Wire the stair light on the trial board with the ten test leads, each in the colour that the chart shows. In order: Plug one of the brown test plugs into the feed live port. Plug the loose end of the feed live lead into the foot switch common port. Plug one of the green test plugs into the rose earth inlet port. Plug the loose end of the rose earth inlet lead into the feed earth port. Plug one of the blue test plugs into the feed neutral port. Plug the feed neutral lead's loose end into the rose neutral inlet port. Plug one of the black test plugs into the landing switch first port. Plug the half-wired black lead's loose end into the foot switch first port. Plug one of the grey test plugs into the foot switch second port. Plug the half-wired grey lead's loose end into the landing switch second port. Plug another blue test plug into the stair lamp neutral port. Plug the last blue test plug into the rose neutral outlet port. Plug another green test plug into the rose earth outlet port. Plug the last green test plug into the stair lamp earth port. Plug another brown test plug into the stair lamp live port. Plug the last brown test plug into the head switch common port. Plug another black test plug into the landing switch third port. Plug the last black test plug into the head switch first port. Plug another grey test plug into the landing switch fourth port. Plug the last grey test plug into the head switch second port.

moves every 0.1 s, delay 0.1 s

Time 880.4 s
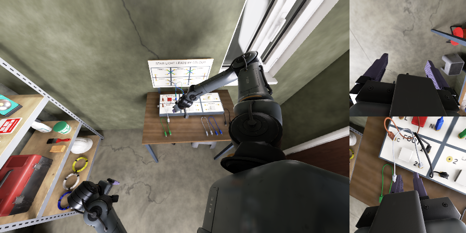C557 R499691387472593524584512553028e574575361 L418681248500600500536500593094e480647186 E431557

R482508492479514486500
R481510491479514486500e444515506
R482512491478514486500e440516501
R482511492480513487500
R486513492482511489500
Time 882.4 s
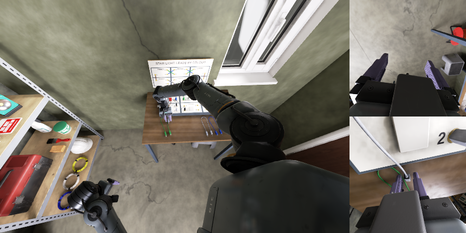C557 R487712378514598482599488508028e524598355 L418681248500600500536500593094e480647186 E431557

R500500500
hold
hold
hold
hold
hold
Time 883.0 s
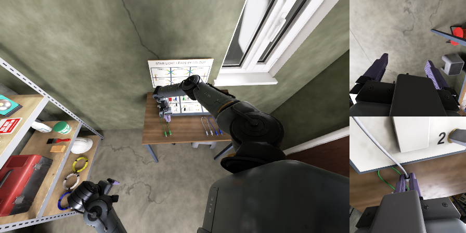C557 R487712378514597482599488508012e524598355 L418681248500600500536500593094e480647186 E431557

hold
R501487501501499500500
R505474501502498501500
R516469504505495505500
R526471507509491510500
R536474509512488514500
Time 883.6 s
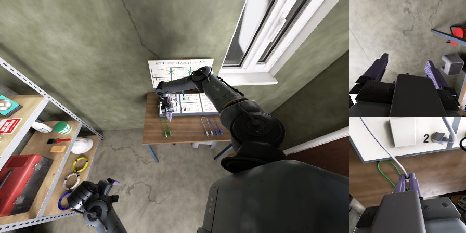C557 R493700379507599492599494516012e544587362 L418681248500600500536500593094e480647186 E431557

R540478508514487517500
R542481508516486518500
R542482509518485518500
R539485510519483516500
R535489511520483513500
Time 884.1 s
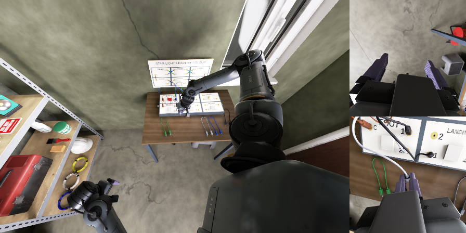C557 R516689385474594521588514544012e584569358 L418682248500600500536500593094e480647186 E431557

R531494513520482511500
R528498514520481511500
R526501517520481510500
R522504520520481510500
R511507529517482508500
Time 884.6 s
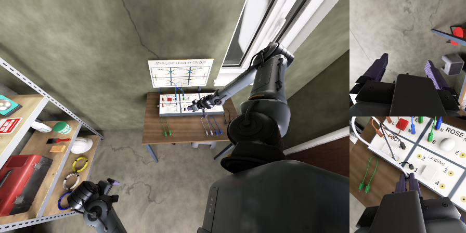C557 R532688395444573540562505578012e591565355 L418682248500600500536500593094e480647186 E431557

R499509538512486505500
R485510538506492502500
R478512531
R479514520501500500500
R485515511
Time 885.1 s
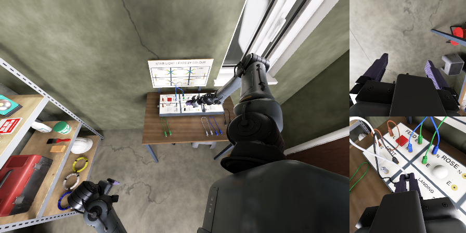C557 R524694411437567539553500585012e579577359 L418681248500600500536500593094e480647186 E431557

R492510505
hold
hold
hold
R501505500
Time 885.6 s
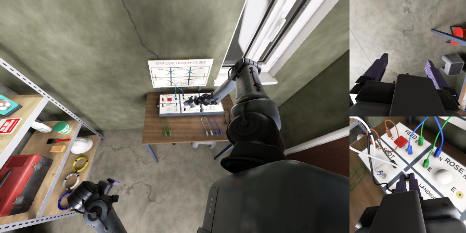C557 R522697412438567540553500585012e577579360 L418682248500600500536500593094e480647186 E431557

R501509500499500500500
R500509499
R500508500
hold
hold
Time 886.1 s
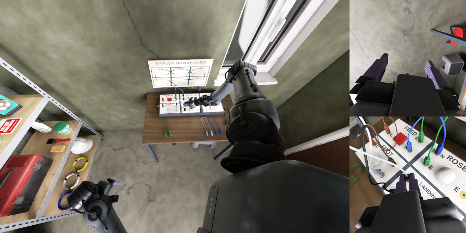C557 R522700412437567539553500585012e574583360 L418681248500600500536500593094e480647186 E431557

hold
R501506499
R501511499
R500513500
R500513500
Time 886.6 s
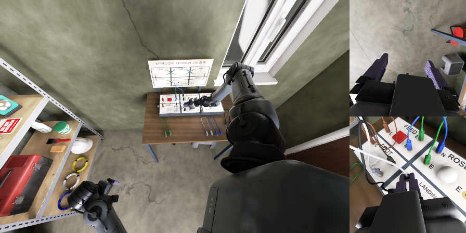C557 R522702412437567539553501585012e572585360 L418682248500600500536500593094e480647186 E431557

hold
hold
R501507499
R501504499
R501503499
hold
